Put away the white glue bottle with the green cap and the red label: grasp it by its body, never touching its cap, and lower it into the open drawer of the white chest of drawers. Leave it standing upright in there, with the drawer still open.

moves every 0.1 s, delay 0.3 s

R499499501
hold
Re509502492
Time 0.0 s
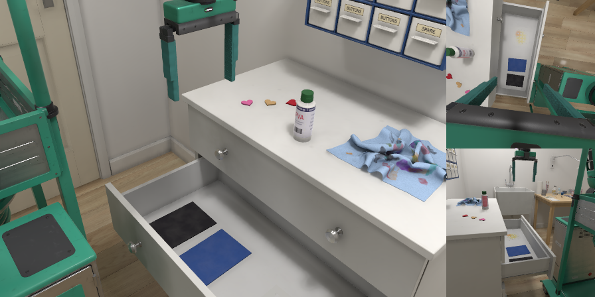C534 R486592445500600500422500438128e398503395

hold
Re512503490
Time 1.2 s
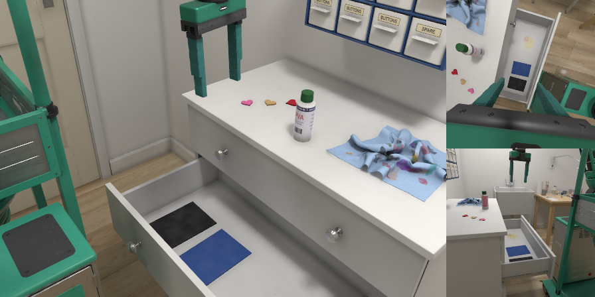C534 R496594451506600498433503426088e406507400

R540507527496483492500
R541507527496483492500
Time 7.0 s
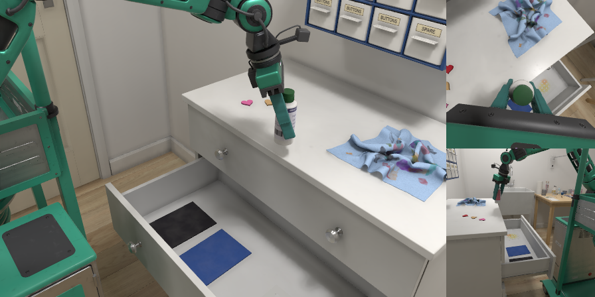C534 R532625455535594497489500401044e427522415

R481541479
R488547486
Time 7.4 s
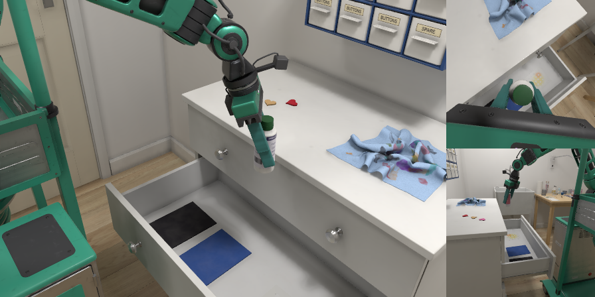C534 R521635441534594496489500401044e420514405

R498554500e530524509
R499554501
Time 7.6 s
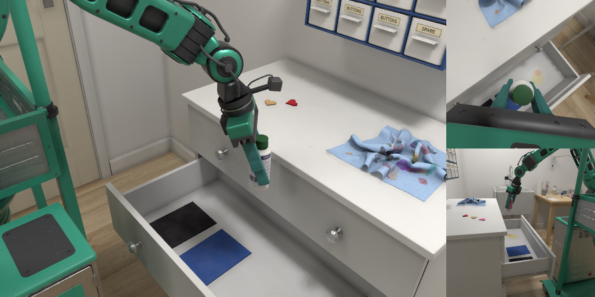C534 R519646439534594496489500401044e422515404

R500553500
R500552501
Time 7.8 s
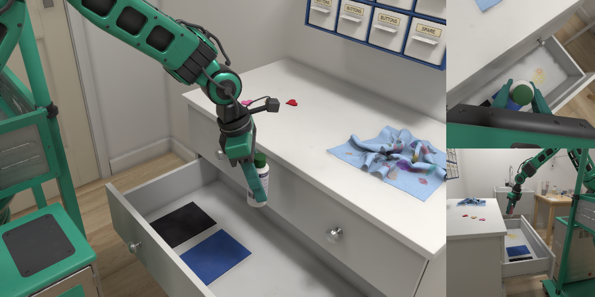C534 R519657438534594496489500401044e427519406

R499552501
R499553500
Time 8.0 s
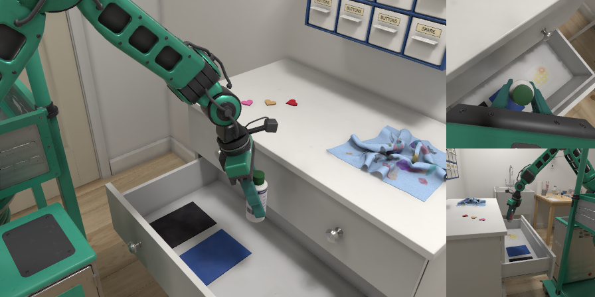C534 R519669438534594496489500401044e433524409

R499553500
R500552500
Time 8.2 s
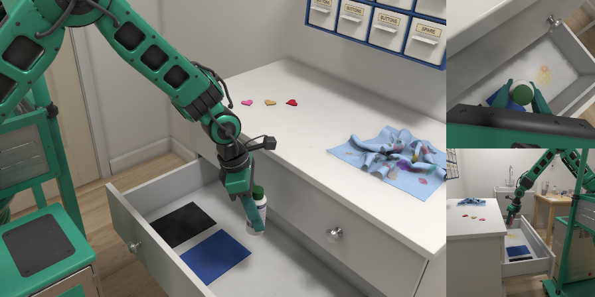C534 R519680438534594496489500401044e439530412

R500550501
R499548501
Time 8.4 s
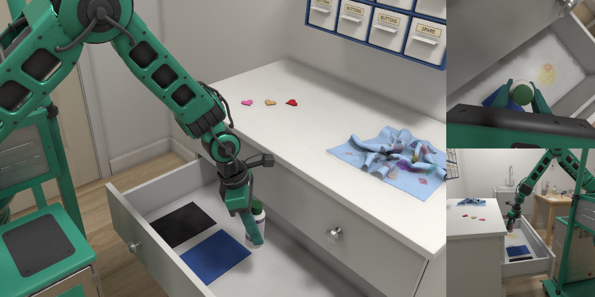C534 R519692438534594496489500401044e444537414

R499537501
R499525500
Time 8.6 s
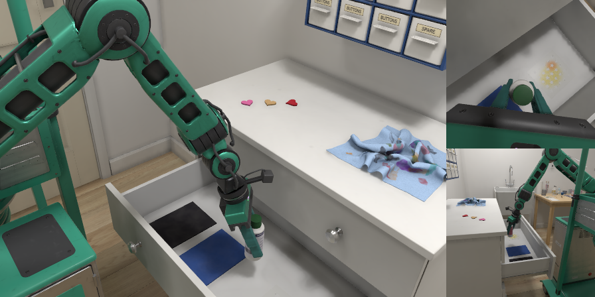C534 R519703438534594496489500401044e450544416

R499516500
R499513501
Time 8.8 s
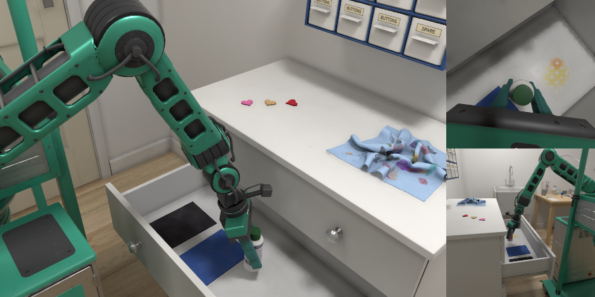C534 R519713438534594496489500401044e454552419

R499509501
hold
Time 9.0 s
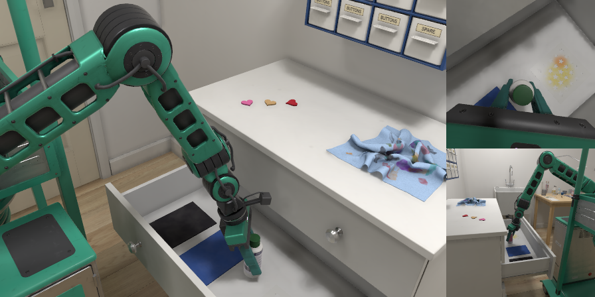C534 R519717438534594496489500401044e457557420

hold
R499502500500500500529
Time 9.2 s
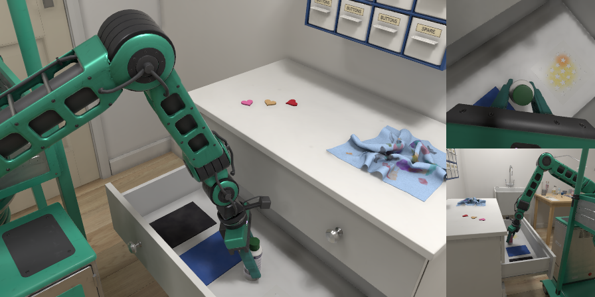C534 R519720438534594496489500401043e458559420

Re504505498
hold
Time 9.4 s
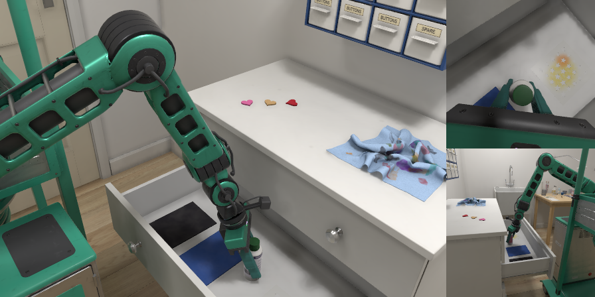C534 R519720438534594496489500401043e458560420

hold
R500500501
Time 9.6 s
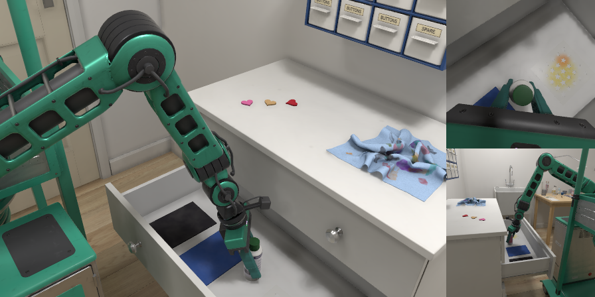C534 R519720438534594496489500401044e458560420

hold
R499496501
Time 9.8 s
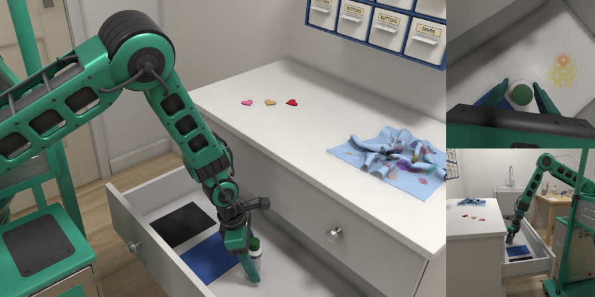C534 R518720438534594496489500401072e458560421

R495487501
R491475502
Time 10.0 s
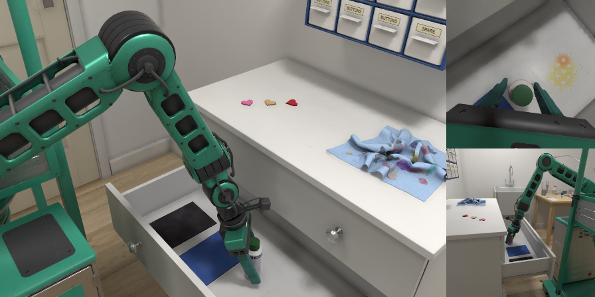C534 R519720438534594496489500401072e458560421

R487462503
R485453503
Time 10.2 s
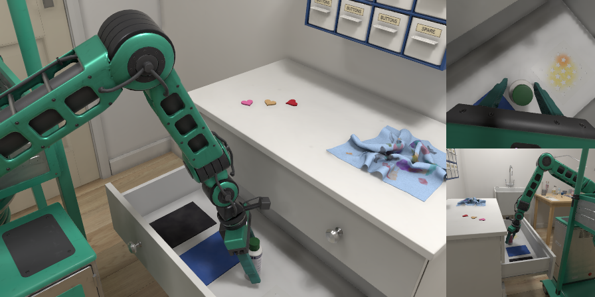C534 R518719438534594496489500401072e458560421

R485447502
R488445502
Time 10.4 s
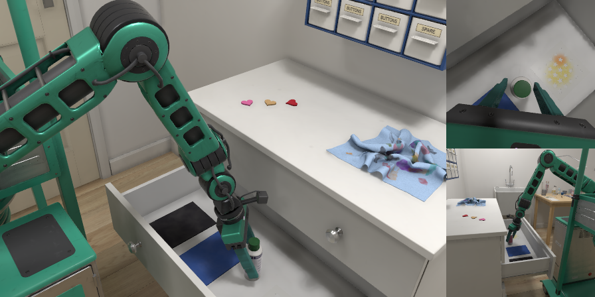C534 R516713438534594496489500401072e456555420

R492444501
R496449501
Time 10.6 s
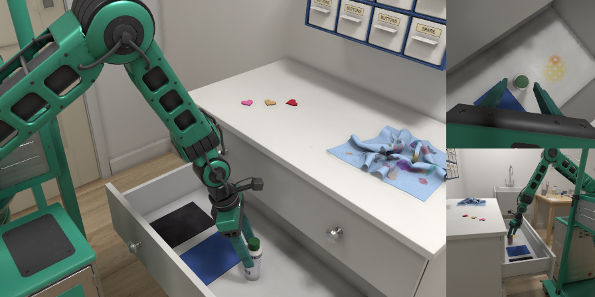C534 R513703439534594496489500401072e451547419

R499461501
R500475501
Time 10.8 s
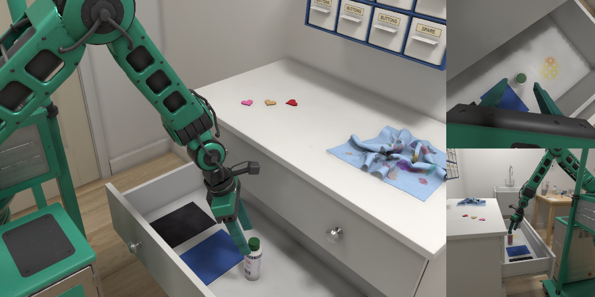C534 R511691439534594496489500401072e445538416

R500488501
R500496501
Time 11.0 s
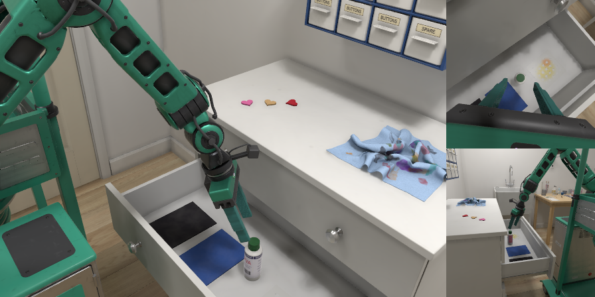C534 R510681439534594496489500401072e438531413

hold
hold
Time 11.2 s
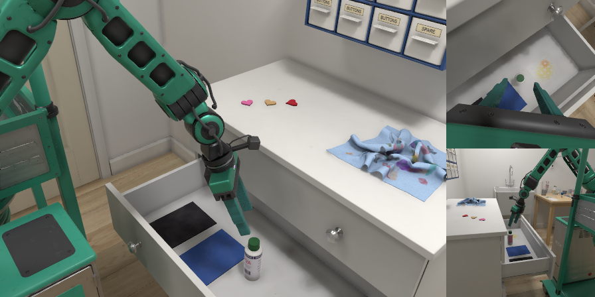C534 R510677439534594496489500401072e435527412

hold
hold
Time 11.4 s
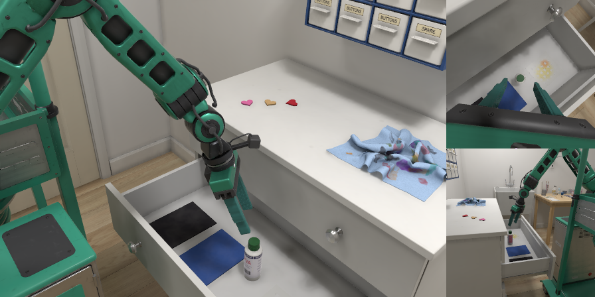C534 R510677439534594496489500401072e435527412

hold
hold
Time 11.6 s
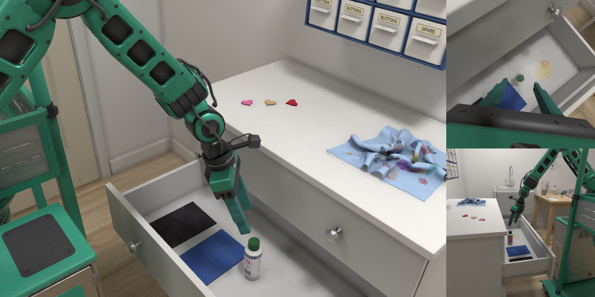C534 R510677439534594496489500401072e435527412

hold
hold
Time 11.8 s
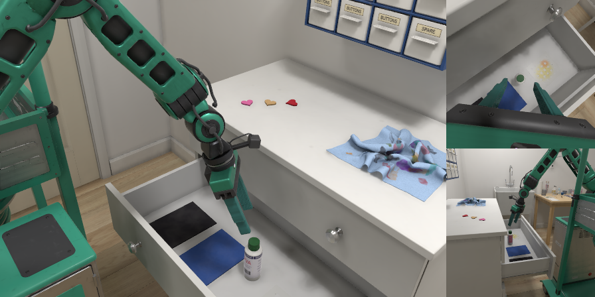C534 R510677439534594496489500401072e435527412

hold
hold
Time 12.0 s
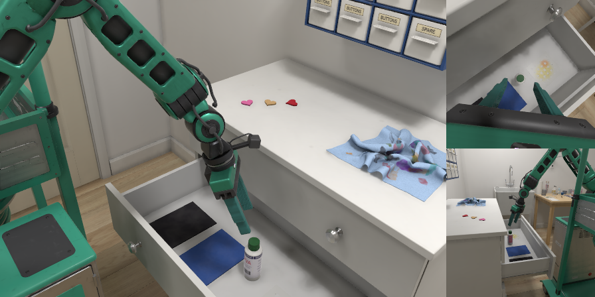C534 R511677439534594496489500401072e435527412

hold
hold
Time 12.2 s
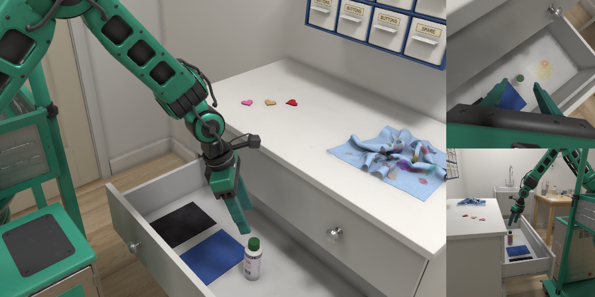C534 R511677439534594496489500401072e435527412

hold
hold
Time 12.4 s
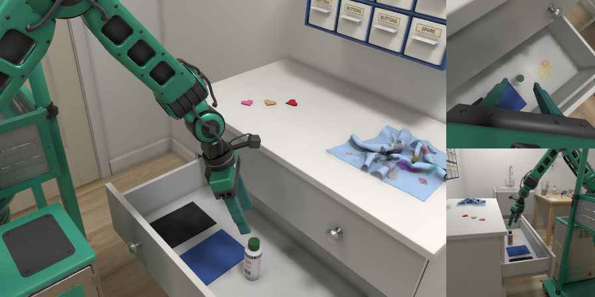C534 R511677439534594496489500401072e435527412

hold
hold
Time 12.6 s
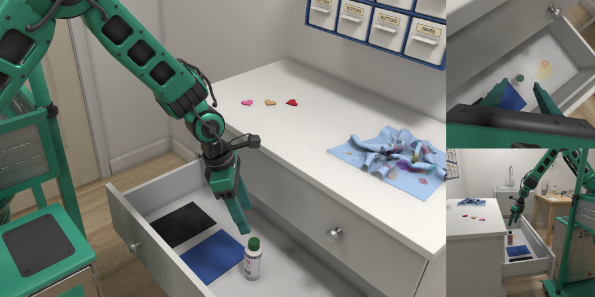C534 R511677439534594496489500401072e435527412

done
